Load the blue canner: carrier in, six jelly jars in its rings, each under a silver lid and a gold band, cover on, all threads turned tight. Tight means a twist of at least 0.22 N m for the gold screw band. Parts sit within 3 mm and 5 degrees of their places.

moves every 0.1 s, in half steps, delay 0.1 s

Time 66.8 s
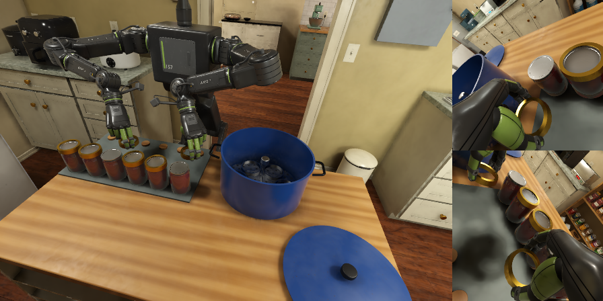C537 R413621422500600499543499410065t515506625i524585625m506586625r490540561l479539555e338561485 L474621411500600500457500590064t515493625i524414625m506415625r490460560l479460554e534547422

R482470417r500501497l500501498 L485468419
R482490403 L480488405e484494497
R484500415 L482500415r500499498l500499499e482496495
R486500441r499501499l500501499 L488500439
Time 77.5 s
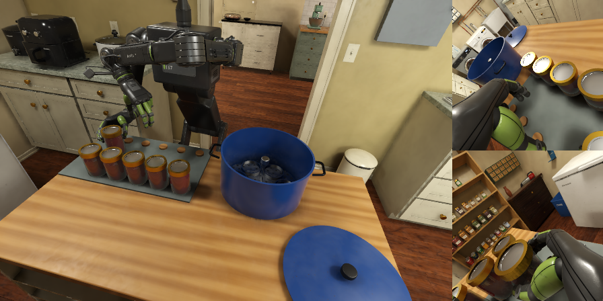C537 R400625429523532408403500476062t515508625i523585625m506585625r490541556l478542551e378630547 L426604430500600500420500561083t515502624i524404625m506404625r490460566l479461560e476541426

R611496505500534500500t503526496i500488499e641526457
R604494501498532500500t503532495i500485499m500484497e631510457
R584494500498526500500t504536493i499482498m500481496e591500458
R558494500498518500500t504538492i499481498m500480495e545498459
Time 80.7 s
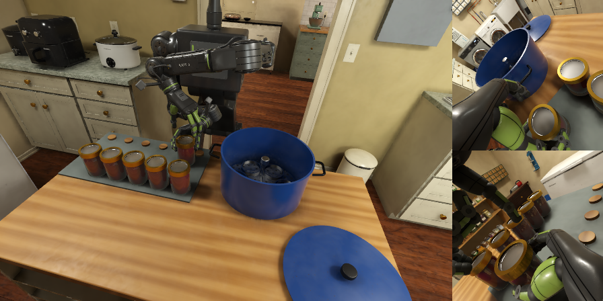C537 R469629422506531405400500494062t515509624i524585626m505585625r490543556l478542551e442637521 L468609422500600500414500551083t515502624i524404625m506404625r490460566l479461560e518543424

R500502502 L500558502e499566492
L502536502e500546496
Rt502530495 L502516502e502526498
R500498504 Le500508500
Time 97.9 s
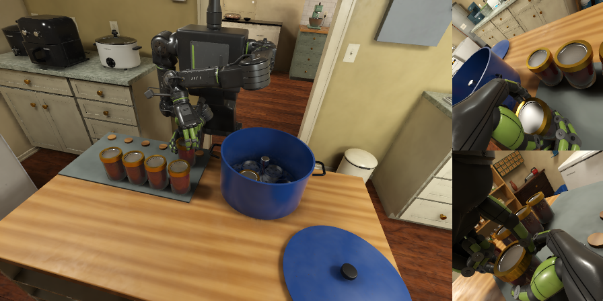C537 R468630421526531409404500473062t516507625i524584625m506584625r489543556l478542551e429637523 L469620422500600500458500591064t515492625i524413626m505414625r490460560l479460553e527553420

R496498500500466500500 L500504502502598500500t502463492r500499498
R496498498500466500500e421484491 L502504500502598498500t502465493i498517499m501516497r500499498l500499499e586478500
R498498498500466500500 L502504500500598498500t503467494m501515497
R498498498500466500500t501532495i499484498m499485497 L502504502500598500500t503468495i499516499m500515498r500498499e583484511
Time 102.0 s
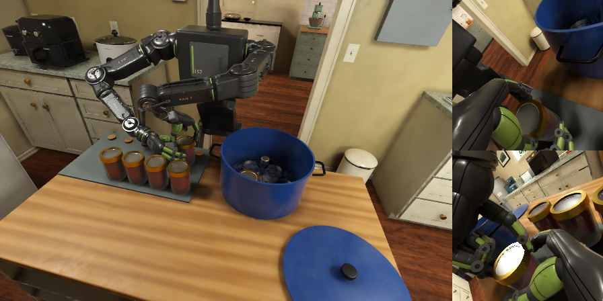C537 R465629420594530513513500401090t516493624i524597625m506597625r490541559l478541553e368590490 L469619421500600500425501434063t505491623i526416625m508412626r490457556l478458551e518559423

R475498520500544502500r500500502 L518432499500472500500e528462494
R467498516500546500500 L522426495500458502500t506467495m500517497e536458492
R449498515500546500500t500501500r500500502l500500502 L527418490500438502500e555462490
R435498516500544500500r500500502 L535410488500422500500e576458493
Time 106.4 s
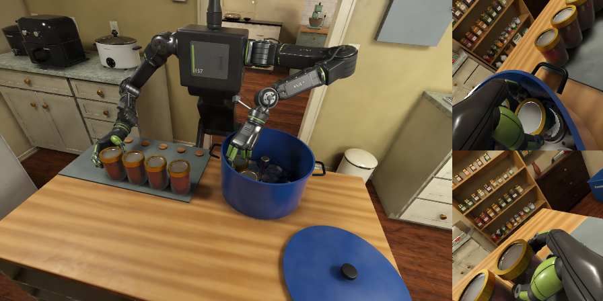C537 R407629400552530420416500446061t515510624i524586626m506586625r490540561l479539556e382616524 L517621399499600500561501579064t516492624i525414625m507413625r490457556l478458551e601548444

R500496502t503536492i499480498m500480496l500500498 L500502502t501475497i498511500m500512498
R503482508t502533493i499482498m500482497r500501497l500500498 L500502502500496500500t500492500i499504500m500504500
R505470518t502529495i499484499m500485498r500501497l500501498 L500500502500494500500t500501500i500499500m500499500
R509470547t503526496i499486499m500486498l500501498 L502498504t500503500i500497500m500497500
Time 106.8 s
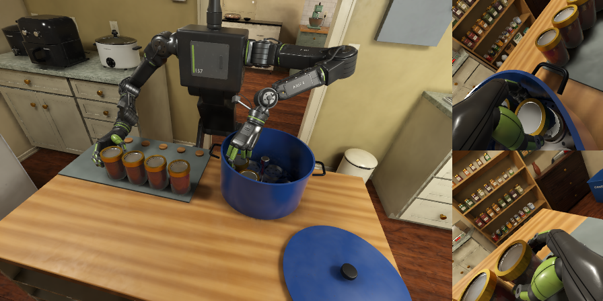C537 R407628401551531420416500446061t513509624i523585626m506586625r490541558l479540553e382616525 L517621399499600500560501580065t515493624i525414625m506412625r490457556l478458551e600548444

R519480577500502500500t504524497i499487499m500487498r500501498e498486564 L502494504t501504500i500495500m500495500
R540490590500506500500t504523497i499488499r500501499l500501499e523502575 L502478504t500511500i500489500m500489500r500500503l501502502
R562494582498510500500t504525497i500487499m500486498e555526567 L500458504t500508500i499493500m500493500r500501504l501503503
R584496555498518500500t505531495i499484499m500484497e593560538 L500428502t500503500i499497500m500498500r500502507l500502505
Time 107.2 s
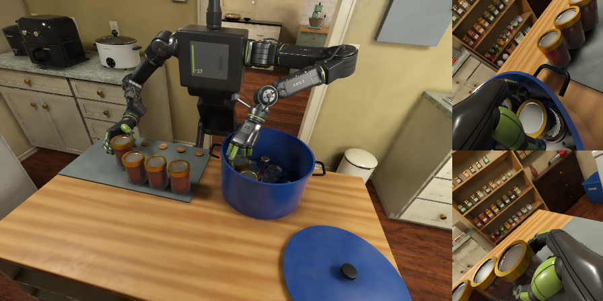C537 R413625416549531419414500448062t514509624i523585625m506586625r490542556l478541551e382614537 L517618399500600500559500580083t515502625i525405626m506404626r490457558l479460552e601547445

R600496527500524500500t505536493i499482498m500482496e627582508 L498404502500496500500m500502500
R609496509500526500500t506538492i499481498m500481496e650582488 L488400507500480500500i500501500r499500503l500500503
R611496505498526500500t505539491e657564486 L471416516502464500500t500499500r500500502
R603496505498524500500t505538492e639542481 L446448528502446500500r500500502l501500502
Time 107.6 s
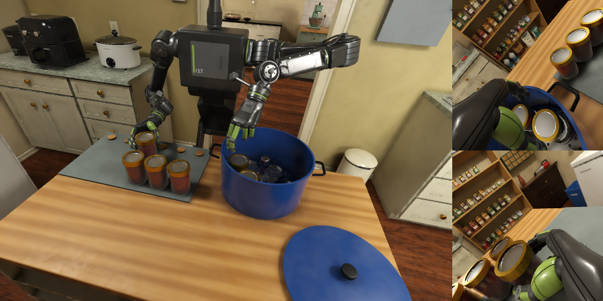C537 R434626421534531411407500464061t514509624i523585626m506585625r490543556l478541551e407629541 L515600400500600500551501586083t515503625i524405625m506404625r490459564l478461557e601540447

R592498504500522500500e600526467 L426476537500430498500e395452431
R592498504500522500500t505536493i499482498m500482497e573520447 L409494544498422498500r500501501l500500502e352452418
R598498503500524500500t505534493i499483498m500483497e572514437 L395502549498416500500r500501501e315454424
R594500504500524500500t505532494i499484498m500484497e579508447 L419504542498434500500l500500501
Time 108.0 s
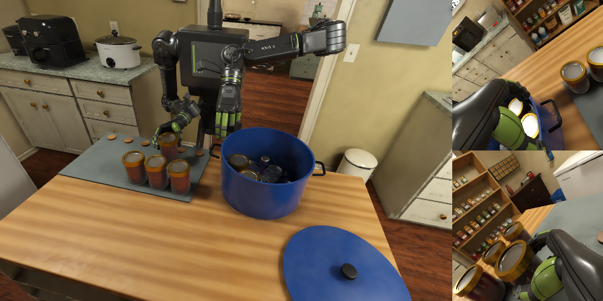C537 R455626422518531407402500481061t514509624i523585625m506585625r490543556l478541551e431636534 L500595408500600500502500600082t515502625i524405625m506404625r490460566l479461559e580529434

R580504505498518498500t505530495i499485499m500485498e563502452 L461500523498468500500
R554512504498512500500t504529496i499486499m500486498e523502458 L467508520498468500500
R526520504t504528496e488504467 L436524532500440502500
R502518502t504529496e479504479 L404542540500418500500
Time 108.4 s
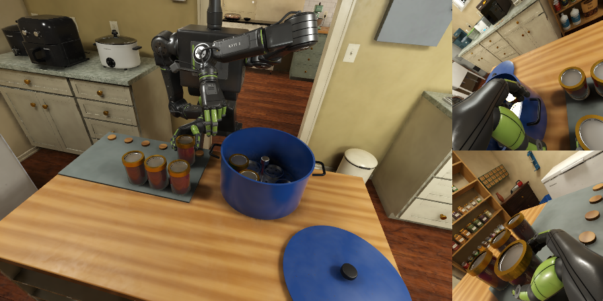C537 R470628422505530405400499494062t515509625i523585625m506585625r490543556l478541551e443637523 L489597414500600500467500595082t515502625i524405625m506404625r490460566l478461560e555525427

R490508501t504530495i499485499m500485497e485502491 L394552541498412500500e331566491
Rt503533494i499484499 L418562534498424500500e379604490
Rt501535493i499483498m499484497 L455576521500440500500e433630486
Rt501537492i499482498 L485572509500462502500e471614490
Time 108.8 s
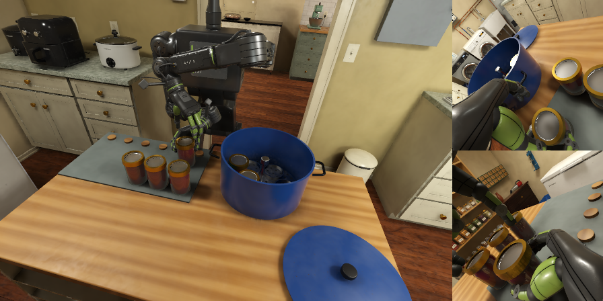C537 R468630422506530405400500494062t517508625i524585626m506585625r490543556l478541551e441637520 L469610421501600500420501560082t515502625i524405625m506404625r490460566l478461560e522538424

L498552504e488570497
Rt502536493i498483498 L502528502
Rt502535493 L500510502
Rt501533494i499484499m500485497
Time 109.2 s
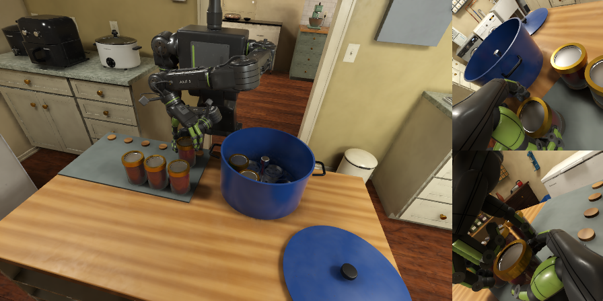C537 R469630422506530405400499494061t517509625i524585625m506585625r490543556l478541551e441637520 L469620422500600500414500551082t515502625i524405625m506404625r490460566l478461560e518555423

hold
Rt501531495i499486499m500486498 Lt500499500i500501500m500501500
L502500500t500488500i500512500m500512500
R498498502 L502500500
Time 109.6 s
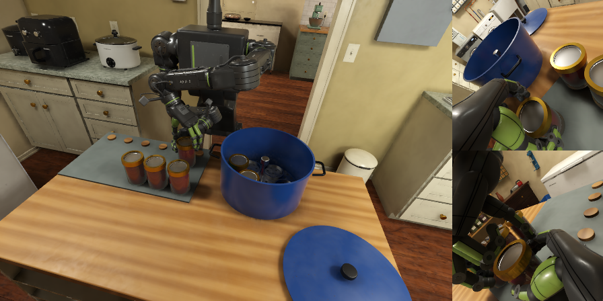C537 R469630422506530405400500494062t517508625i524585626m507585625r490543556l478541551e441637520 L469620422500600500414500551080t515501625i524406625m506405626r490460566l478461560e518555423

Rt500531495m499486497 L502500500t500489500i500511500m500511500
R500498502 L500500500i499502500m500502499
Lt501476498i499509500m500509498r500500497l501499498
Lt503461494i498517499m500516497
R498498502500496500500t501532494i499485498 L500500502500512498500t503458492i499520498m500518496r500500497l501500497e506510498
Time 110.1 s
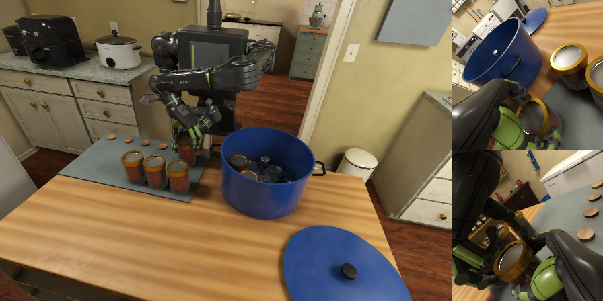C537 R469630422506531405400500494062t516508625i524585626m506585625r490543556l478541551e441637520 L469620421500600500414500551066t515494624i524413625m506414625r490460565l479461559e518555423

R498498502500488500500 L500500502500532498500t504457490i499523497m500522495r500500497l500500498e516512495
R496498500500480498500 L502500500500556500500r500500497l500500498
R496498500500472500500 L502502500500580500500r500500497l500500498
R494498500500468500500 L502502500500592498500r500500497l501499498
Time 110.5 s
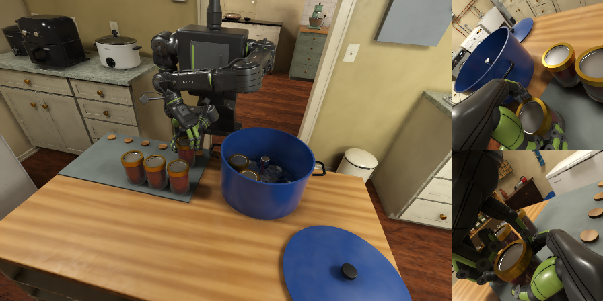C537 R468630422513531406401500486062t516509625i524585625m506585625r490543556l478541551e436637521 L469620421500600501428499569064t515493625i525414625m506414625r490460561l479460556e521556422

R496498500500466500500 L500502500500596498500t503462492i497519498m499518496l500499498e557468490
R496498500500466500500t501530495i499485499 L500502500500598500500t502468495i498516499m499515497r500499497l500499498
R496498500500464498500 L502504500500598500500t502472496i498514499m500513498l500500498e580468495
R496498500500464498500 L502504502500596500500l500499498
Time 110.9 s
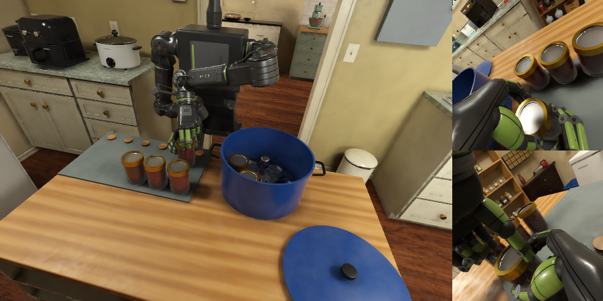C537 R468630422535531412407500463062t516509625i524585625m506585625r490543556l478541551e422636523 L468620421500600500489500599064t515493624i524414625m505415625r490460558l479459553e534550420

R496498500498466500500t501528495i499485499e419476489 L502504502500596498500t502470496r499499499
R496498498498466500500 L502504502502598498500t502468496i499516499m500514498
R498498498500466500500 L502504502502598500500t502466495i499517499m500515498r500498499e577480513
R498496498500468500500 L502504502502592500500t502464494i499518499m500516497
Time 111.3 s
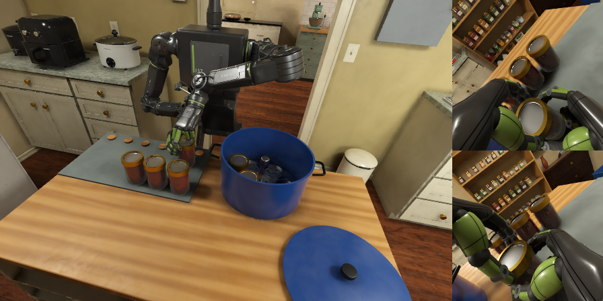C537 R468630421556531423419500441062t516509624i524585625m506585625r490543556l478541551e405631521 L468620422501600500557500582064t515494624i524414625m506415625r490459556l478458551e552545420

R498496498500470500500t501530495 L502506502502586500500t503462493i498519498m500517497
R498496498500472500500 L502506502502578500500
R498498498500478498500 L502504502502562500500e487450511
R498498498500482498500 L502504500502548500500t502462493
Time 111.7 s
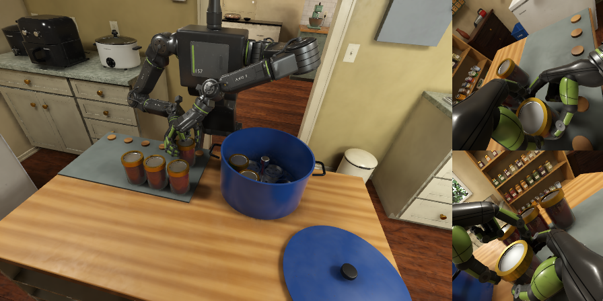C537 R467630421571531437434500425062t515509624i524585625m506585625r490543556l478541551e392625518 L468621422500600499595500531064t515493624i524414625m506415625r490457556l478458551e560539423

R498498500500484500500 L500504500502542498500e494500498
R500498500500484502500 L500504500502540498500t502463494i499518499e519552489
R502498498500482500500 L502504502502548498500e531596484
R502498498500478500500 L504504502502560500500t501464494m501515497e525618486
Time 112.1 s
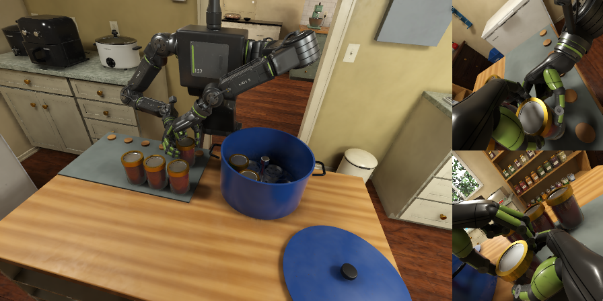C537 R467630421578531446443500418062t515509624i524585625m506586625r490543556l478541551e386620516 L468621422500600500600500499064t516494624i524414625m506415625r490457556l478458551e560538423

R500498498498476500500 L504506504504570500500e503614488
R500498496498472500500 L504506504504582498500
R500498496500468500500 L502504504502592496500t500465494
R498498496500466500500 L500504504502596498500
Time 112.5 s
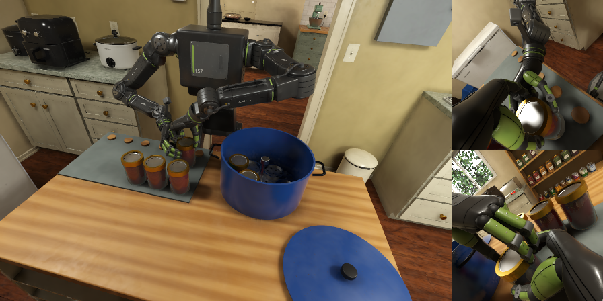C537 R467630421586531460458500409062t515509624i524585625m506585625r490543556l478541551e379614512 L469621421499600500587501451064t516493624i524414625m506415625r490457556l478458551e561559421

R496498496500466500500 L500504502502598498500e411520492
R498498496500466500500 L500504502502598498500
R500498496500466500500 L502502502500598498500e402502501
R500498496500466500500 L502502502500598498500e404488506
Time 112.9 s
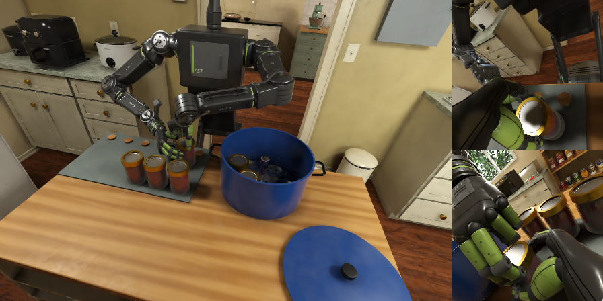C537 R467630420594531482482500402062t515509624i524585625m506586625r490543556l478541551e372604504 L468621421499600500533501406064t515493624i525414625m507414625r490457556l478458551e543564419

R502498496500466500500 L502502500500598498500
R502498496500466500500 L502502500500598498500e417490516
R504498498500466500500 L502500502500596498500t503466494i497518498m500517497
R504498500500470502500 L502500502500582498500
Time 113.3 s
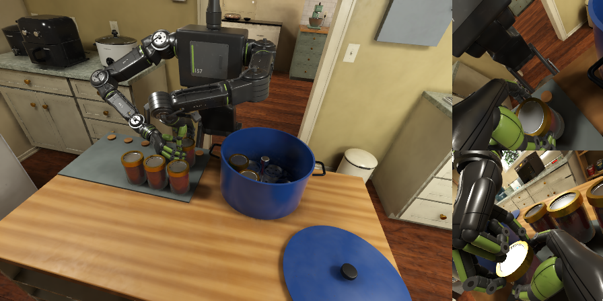C537 R466630420595530506506500400062t515509624i524586625m506586625r490543556l478541551e369594492 L468622421499600501463500407064t514493624i525414625m507414625r490457556l478458551e525562421

R504498500500476502500 L502500502500562498500
R504498502500486500500 L504500500498536498500
Lt494466495m502515498
Lt491468495i501517499
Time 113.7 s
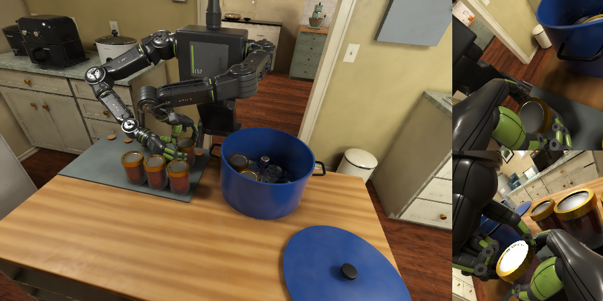C537 R466630419593531520521500402062t516509625i524586625m506586625r490543556l478541551e370589485 L468622421500600500426500433063t523492624i522414625m505415625r490457556l478458551e518561423

R504498506500496500500 Lt490469495m502514498
Rt499526496i499486499m500487498 L504500502t489469495i501516499
Rt499511499i500494500m500494500 Lt488469495
R504496504t500499500i500501500m500501500 Lt488469495
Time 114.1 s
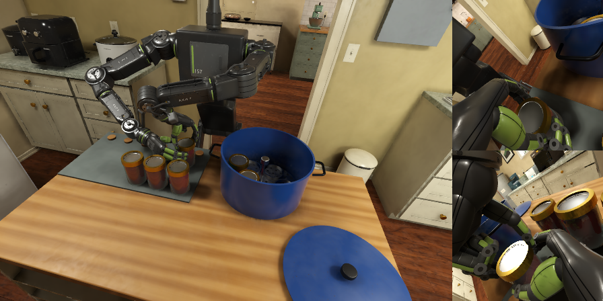C537 R466630419593531520521500402062t516509625i524586625m506586625r490543556l478541551e370589486 L468622421500600500426500433063t521492624i523414625m505415625r490457556l478458551e518561423

R504494504t500497500i500503500m500503500
Rt500496500i500505500m500505500 L502498502t494468494i499517499m501517497
R496496506500510500500t500486499i500513500m500514500r500500503l500500502 L502482504t501465494m500519497
R485498511500526500500t500483499i500510501r500499504l500499503 L506462502t505463493i498517498m500520496
